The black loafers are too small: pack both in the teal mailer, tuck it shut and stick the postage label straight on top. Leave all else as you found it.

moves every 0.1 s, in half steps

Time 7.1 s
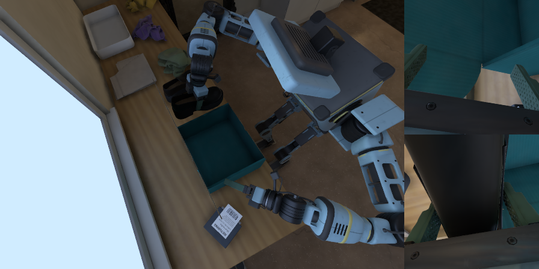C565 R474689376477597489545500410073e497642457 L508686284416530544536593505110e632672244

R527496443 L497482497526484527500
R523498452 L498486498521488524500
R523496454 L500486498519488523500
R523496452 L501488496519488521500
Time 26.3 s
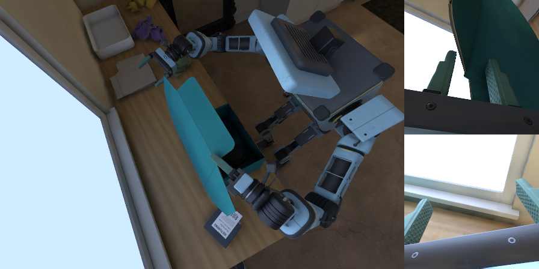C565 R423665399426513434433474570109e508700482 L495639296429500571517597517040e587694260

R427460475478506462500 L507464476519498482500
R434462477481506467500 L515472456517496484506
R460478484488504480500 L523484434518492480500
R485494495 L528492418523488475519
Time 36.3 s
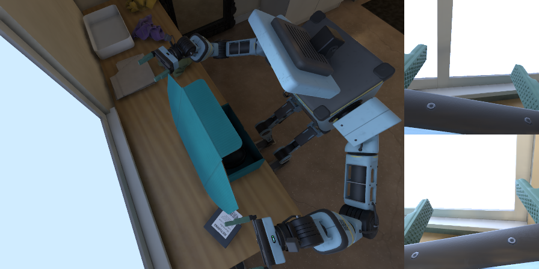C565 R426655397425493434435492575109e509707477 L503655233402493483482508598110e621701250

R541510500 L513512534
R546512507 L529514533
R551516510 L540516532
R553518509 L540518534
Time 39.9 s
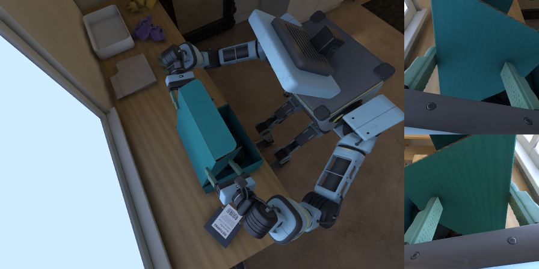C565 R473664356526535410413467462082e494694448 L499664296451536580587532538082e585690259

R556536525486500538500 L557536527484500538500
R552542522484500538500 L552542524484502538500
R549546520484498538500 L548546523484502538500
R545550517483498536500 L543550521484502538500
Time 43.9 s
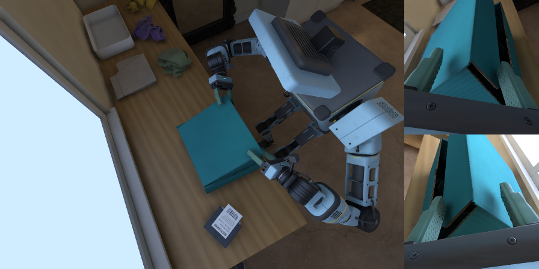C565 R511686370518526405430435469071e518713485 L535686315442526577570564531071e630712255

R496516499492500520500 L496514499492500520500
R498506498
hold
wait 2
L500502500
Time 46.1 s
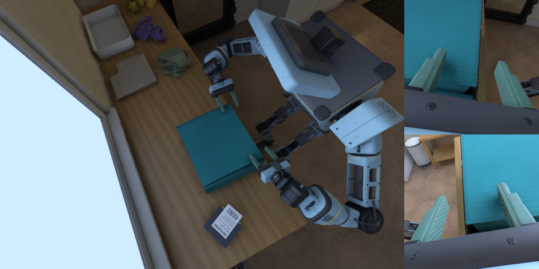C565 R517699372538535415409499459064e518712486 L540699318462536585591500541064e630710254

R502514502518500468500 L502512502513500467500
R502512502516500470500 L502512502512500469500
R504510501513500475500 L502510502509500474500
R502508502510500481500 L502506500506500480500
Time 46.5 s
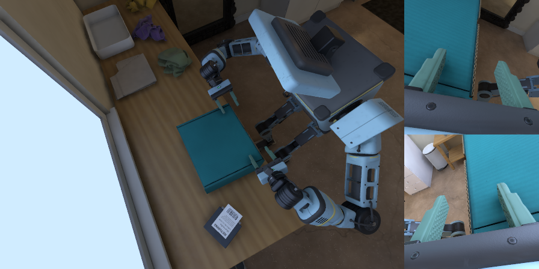C565 R517701373545536418411521460064e516712484 L541701319469536588589479540064e628709254

R500502502506500489500 L504502499504500489503
R498486509503500495500 L504484491501500496500
R494468518502500500503 L507468484
R490460522 L510460479
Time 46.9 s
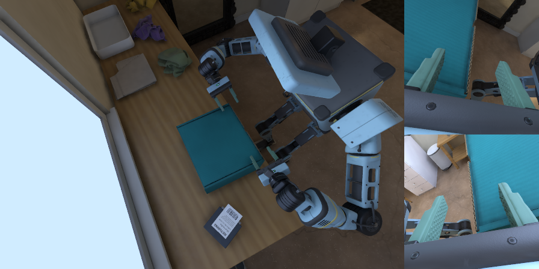C565 R516697375547537420412527460067e515710484 L542697316471536589588473539067e627707253

R492462518 L510464481
R494476511 L506476489
L501492496
hold
hold
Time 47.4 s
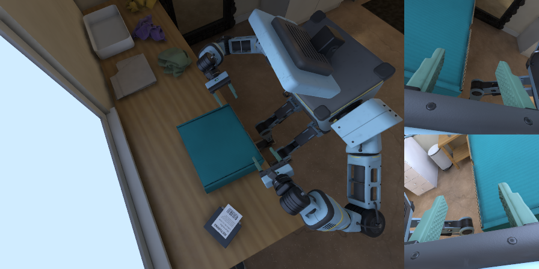C565 R515693377547537420412527460067e514707485 L543693314471536589588474539067e628705251

hold
hold
B496501500
B484505500
B469510500
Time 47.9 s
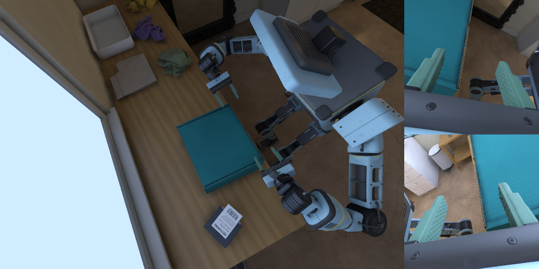C565 R518693378547536420412527460067e517707486 L546693315472536589588473539067e630705252

B459513500
B458513500
B467510500
B482505500
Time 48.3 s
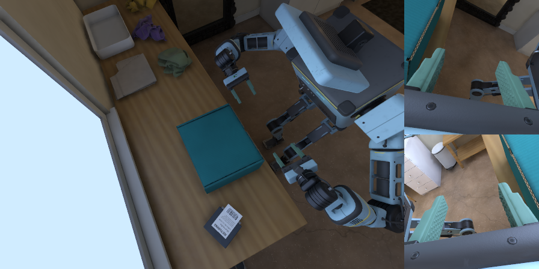C565 R537692381547537420412526460067e535707489 L565692318471536589588474539067e648705255

hold
hold
hold
hold
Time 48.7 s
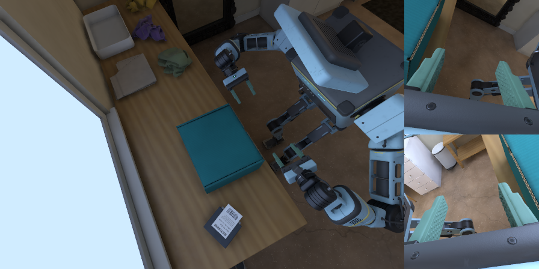C565 R536693381547537420412527460067e536707489 L564693318471536589588474539067e649705255

hold
hold
R500500500
hold
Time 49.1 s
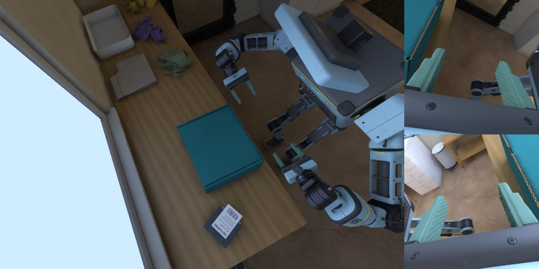C565 R536693381547537420412527460067e536707489 L564693318471536589588474539067e649705255

hold
R498500498500500500490 L497500497502496500495
R479498490503504503500 L488504482518478496500
R461496482508508507482 L479506468534458495494
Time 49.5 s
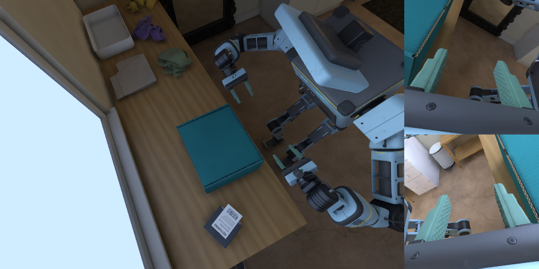C565 R535693380546538419411526462057e535707488 L563693316465532588585470544062e652706255

R456496477510510510500 L473508459540450494500
R454496477510510510491 L470508455541448491496
R452496477508510509500 L470510455541446491500
R453496479508510509491 L472512455541446491496
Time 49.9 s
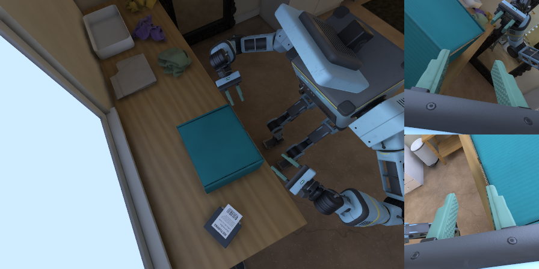C565 R523692374536547419407522471031e529704481 L556695305430507571558446562051e668707258

R455496479508510509500 L472512455541448489500
R454496477510510510491 L472514455543448489496
R454496477510510510500 L470516455541448489500
R455496479508510509491 L470516457538450488497
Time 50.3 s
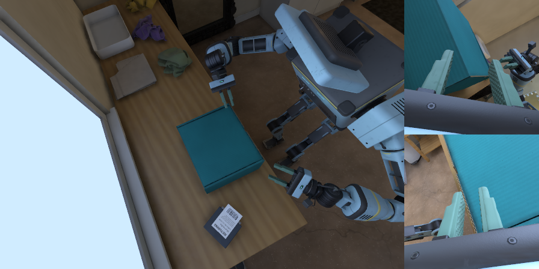C565 R515691370528554421404517478020e524701475 L551699296410498544531426559047e676705259

R459496482508508507500 L475512458534454489500
R464496483506508507500 L479512457530456489500e480444474
R464496483506508509489 L479516457530456489495
R459496482508508509500 L472520457534452485500
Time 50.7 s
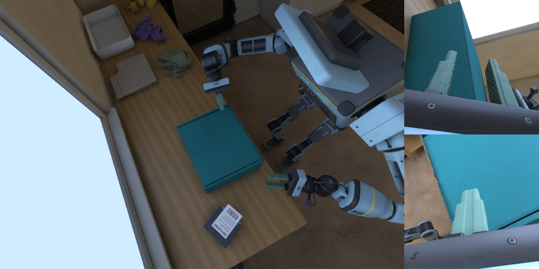C565 R505690365519560422402512485000e521698469 L545702287400500508503409542039e673695254

R455494481508510509500 L467520452537448484497
R453496479508510509500 L463522453537446482500
R455496479510510508500 L461520453537446482500
R455494479510510510500 L457518452539448480500
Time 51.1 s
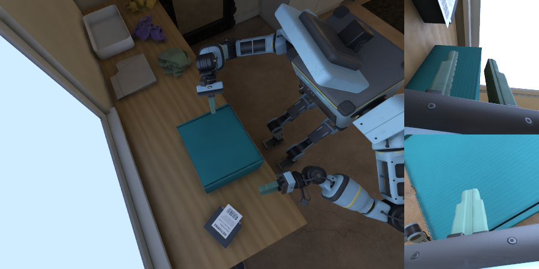C565 R496689361511565425401507492000e517693462 L538706278404514475482403516036e658704255

R453494479508510510500 L455516452539448480500
R453494479508510509500 L453514453537446480500
R459496482508508507500 L459510460533452481500e393518527
R478498490503504505500 L477504478518474490500
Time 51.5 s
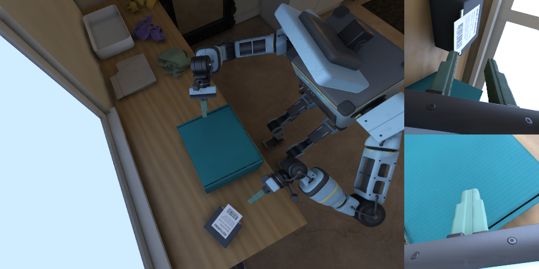C565 R486688356501571429400501499000e515688455 L527709268424540448467408478036e635711260

L494500493505492497500
hold
R500498500
L495506497498500502500
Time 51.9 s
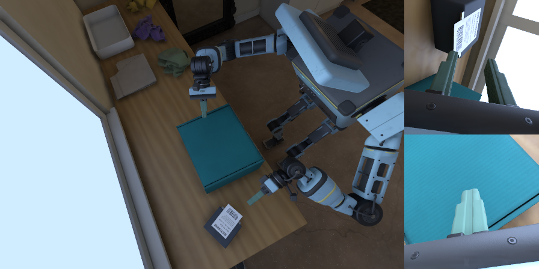C565 R486688356501571429400500499000e515688455 L528710268425541447467409476036e633711260

L483522495495500507500
L472538494492500512500
L468542493491500514500
L469540490490500512500
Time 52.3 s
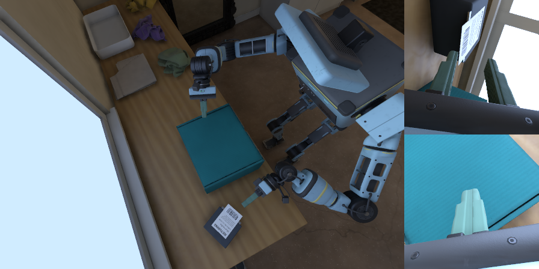C565 R486688356501571429400500499000e515688455 L521718266422531445475405482036e633716263

L469534490492500510500
L471530488493502508500
L470520486495502507500
L472512482
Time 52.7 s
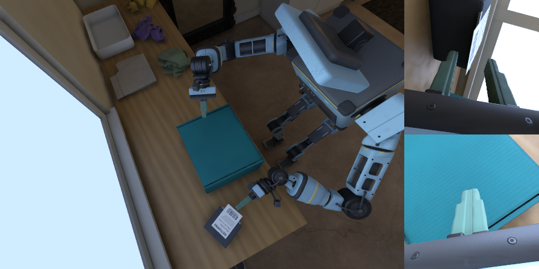C565 R486688356500571429400500499000e515688455 L516723264421525444480403486036e631719266

L471506480
L475504481
L486502491
hold
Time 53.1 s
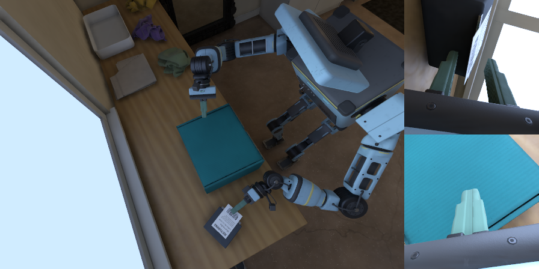C565 R486688356501571429400500499000e515688455 L511724260420524444480403486036e628719267

hold
L502500500500500500464
hold
L500500500
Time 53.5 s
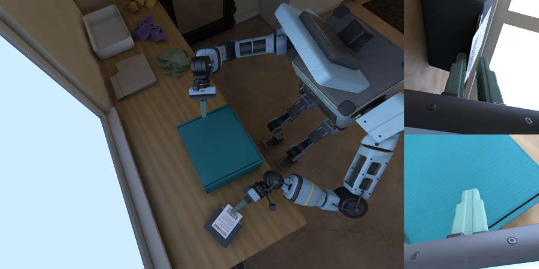C565 R486688356501571429400500499000e515688455 L511724260420524445480403486008e628719267

hold
hold
hold
hold
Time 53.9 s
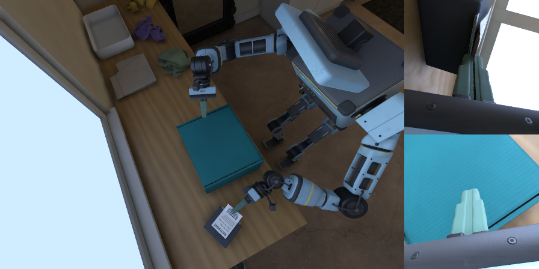C565 R486688356501570429400500499000e515688455 L511723260420523444481403487000e628719267

hold
L500484502
L500460502
L503440503e488474484
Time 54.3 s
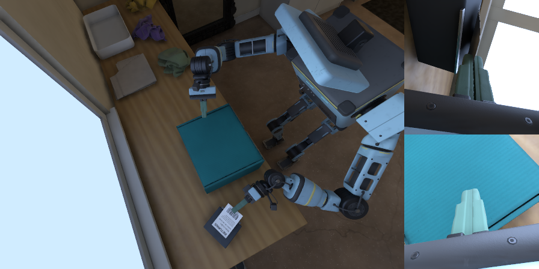C565 R485688356501571429400500499000e515688455 L511719260420524444481403486000e627718266

L506438507e486472484
L510426516e485474487
L514416526e480474492
L516412536e476472493
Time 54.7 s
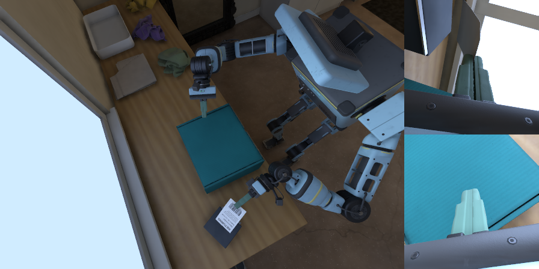C565 R486688356501570429400500499000e514688455 L513701265420524445480403486000e624712263

L517410541500502500500
L515426552500508500500
L512444565500516500500
L509466580500526500500
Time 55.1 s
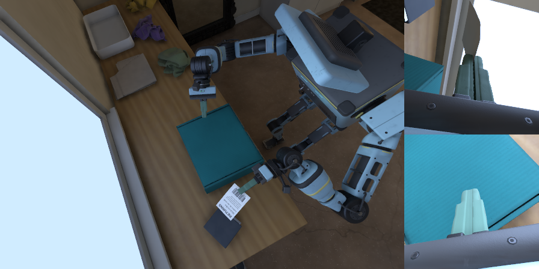C565 R486688356501570429400500499000e514688455 L516686277416524452479403488000e619707263

L505482591500532500500
L502492598500536500500
L501498602500534500500
L501504602500526500500e475506516
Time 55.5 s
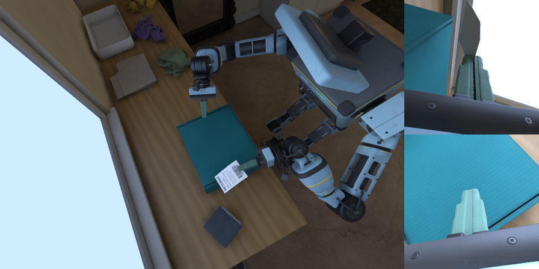C565 R486688356501571429400500499000e514688455 L517684299406524474477403494000e617707264

L498508605500520500500e461508527
L494510606500512500500
R500500500 L492512606
R503506493 L491518600
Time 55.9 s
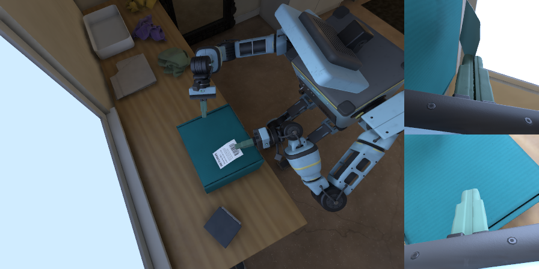C565 R486688356500571429400500499000e514688455 L516687322405524481476403495000e606710273

R507510484 L490526590
R510512479 L491538573
R508510480 L491544555
R508512482 L493546536
